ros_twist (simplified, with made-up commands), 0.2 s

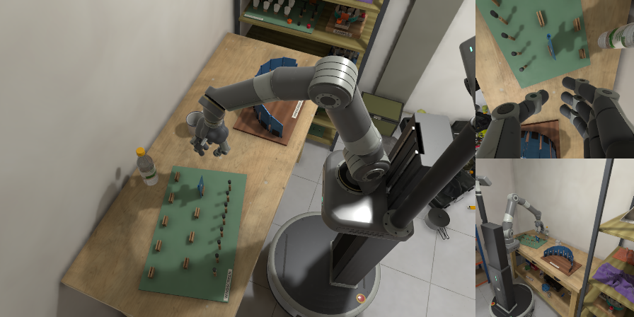R 582 -67 212, 12 -5 -99, 93 -34 12, 23, tips 0 -24 176, 30 22 178, 0 22 178, -30 22 178. Base. Camera 361 697 1338, 9 -55 -83, -99 -15 0

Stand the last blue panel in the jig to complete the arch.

twist: {linear: {x: 0.055, y: 0.124, z: -0.053}, angular: {x: -0.01, y: 0.01, z: 0.76}}
gripper: {position: 0.023}
thumb: {thumb_x: 0.000, thumb_y: 0.000, thumb_z: 0.000}
index: {index_x: 0.000, index_y: 0.000, index_z: 0.000}
middle: {middle_x: 0.000, middle_y: 0.000, middle_z: 0.000}
ring: {ring_x: 0.000, ring_y: 0.000, ring_z: 0.000}
cmd_vel: {linear: {x: 0.000, y: 0.000}, angular: {z: 0.00}}
